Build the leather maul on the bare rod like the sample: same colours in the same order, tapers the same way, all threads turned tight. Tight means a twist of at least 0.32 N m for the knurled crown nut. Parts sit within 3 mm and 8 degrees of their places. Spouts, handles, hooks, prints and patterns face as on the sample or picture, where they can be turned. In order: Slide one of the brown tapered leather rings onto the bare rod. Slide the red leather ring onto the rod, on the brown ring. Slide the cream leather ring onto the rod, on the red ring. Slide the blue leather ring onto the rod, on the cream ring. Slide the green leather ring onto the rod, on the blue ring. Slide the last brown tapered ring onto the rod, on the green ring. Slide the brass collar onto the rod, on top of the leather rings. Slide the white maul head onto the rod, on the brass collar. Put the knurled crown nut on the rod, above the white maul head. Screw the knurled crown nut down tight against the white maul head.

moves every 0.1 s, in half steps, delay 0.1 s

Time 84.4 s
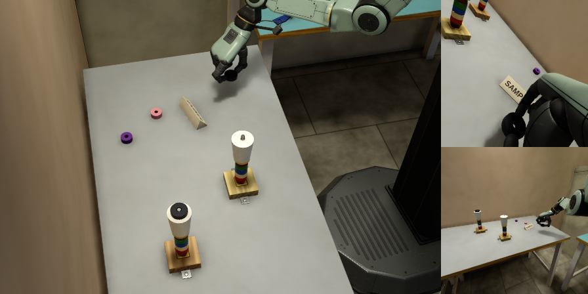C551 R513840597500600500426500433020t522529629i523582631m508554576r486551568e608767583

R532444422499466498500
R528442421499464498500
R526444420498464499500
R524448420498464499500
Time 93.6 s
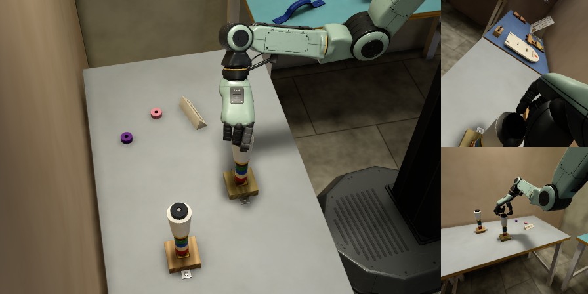C551 R518809509499600500508500400029t521523628i522590631m508552589r486548580e596763555

R501500498501454498500i500495500
R500498500500468500500t500504500i500495500
R500498500500482500500t500504500i501495500
Ri500499500
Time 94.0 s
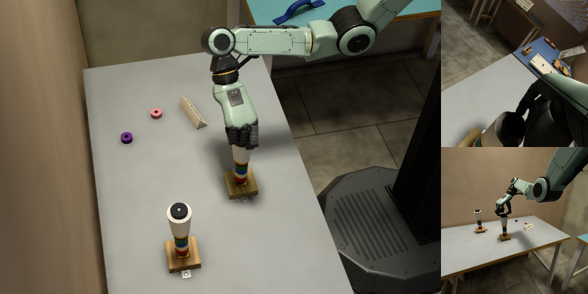C551 R518809508499600500539500408022t522527628i522584630m508552589r486548580e586757552

R500500500500506500500t500499500i500499500
R500500500500522500500t500502499i500496498m500500498r500500498
R501500502500536500500t500505498i501493497m500499496r500500496
R501500502500552500500t501506498
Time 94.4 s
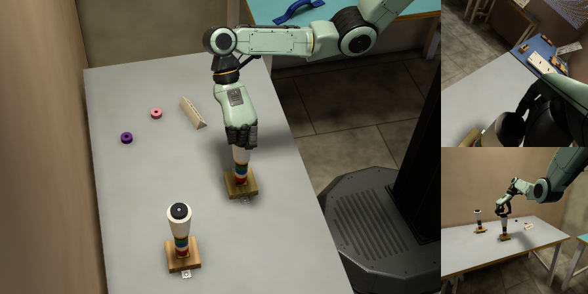C551 R518809508500600500530500405020t522528628i523583630m508552588r486548578e587757553

R501500502500562500500t501507499i501492498m500500496r500500496
R501500502500568500500m500500496r500500497
R501500502499568502500m500500496r500501497
R501500502499568502500m500500496r500501497
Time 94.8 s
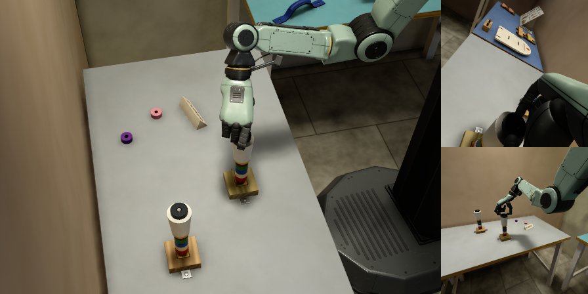C551 R518809509500600501483501401019t522529629i523582630m508552583r486549574e599765556

R501500502499568502500
R502500501499568502500m500500497r500501497
R502500501500570500500
R502500501500568500500t501506498m500501498r500501497
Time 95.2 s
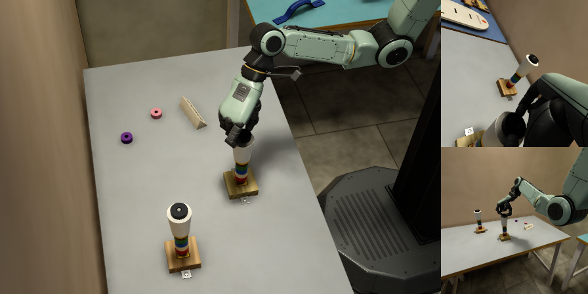C551 R518809509500600500442500419019t522529629i523582630m508552579r486550571e613771557

R502502501499566502500
R502500501501564502500
R502500501501562502500m500502498r500501499
R501500498502562501500
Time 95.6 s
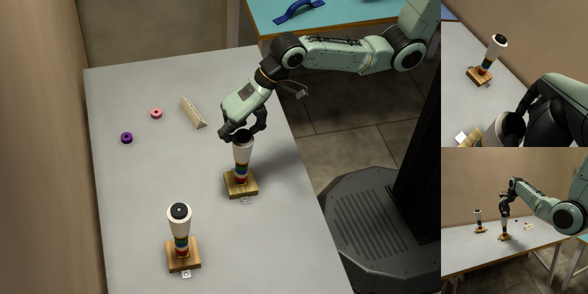C551 R519809510500600500407500463019t522529629i523583630m508553577r486551568e622773556

R501500498502564501500
R502500501500566500500
R502500499500568500500
R501500498502568501500
